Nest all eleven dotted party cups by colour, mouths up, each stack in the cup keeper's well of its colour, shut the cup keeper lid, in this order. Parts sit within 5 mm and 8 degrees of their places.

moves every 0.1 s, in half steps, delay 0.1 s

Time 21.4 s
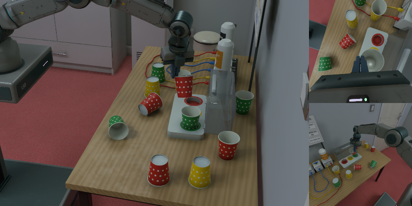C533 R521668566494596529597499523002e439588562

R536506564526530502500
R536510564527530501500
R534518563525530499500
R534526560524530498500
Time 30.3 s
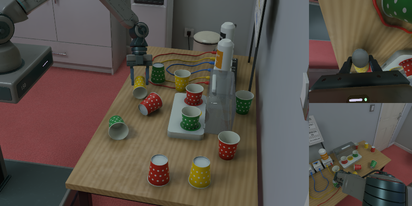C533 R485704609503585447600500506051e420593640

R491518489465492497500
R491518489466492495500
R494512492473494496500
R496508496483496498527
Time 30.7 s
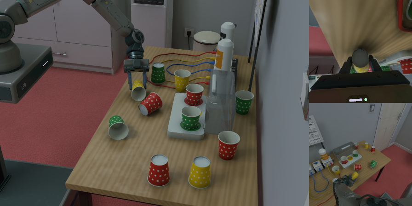C533 R483708607509568428599500513051e414607652

R498504496490498499500
hold
R500500500
hold
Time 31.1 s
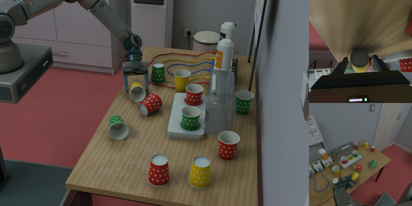C533 R483709607512561422599500515078e412612655

hold
R499490499510500501500
R498480496520500502500
R497474492530502504500
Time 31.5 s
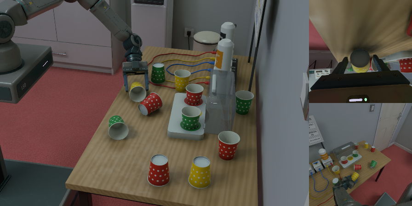C533 R483708606511565425599500515078e413607653

R496478490534502505500
R495476487537504505500
R495476487537504505500
R497476486538502503500
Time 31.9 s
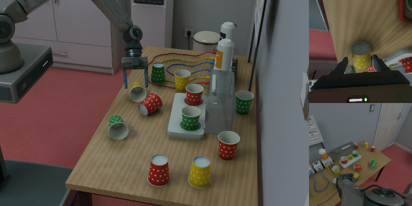C533 R482704605508580440599500513078e416593644

R494476486538502503500
R494476486538502503500
R495478485537502502500
R494478483535504503500
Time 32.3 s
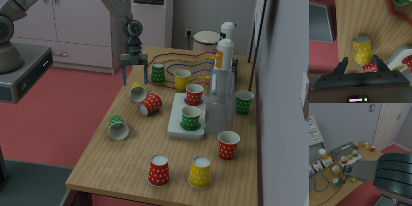C533 R481699602505593465599499512078e421577626

R494478483537504505500
R494480480538502503500
R492482479537502502496
R491486478537502502500
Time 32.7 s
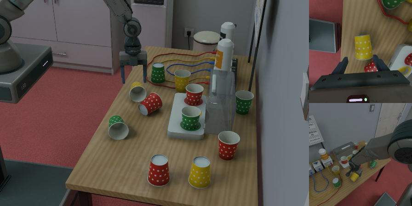C533 R480694598502600491600499509078e424566604

R491488478538504503485
R491490475538504503500
R488494475537502502475e501504380
R490498476537502502500
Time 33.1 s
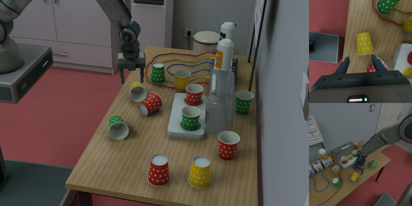C533 R479691594500598518600499506063e424563581

R492502473537502502489
R492506473538504500500
R494508475538504500490
R494510475540502502500
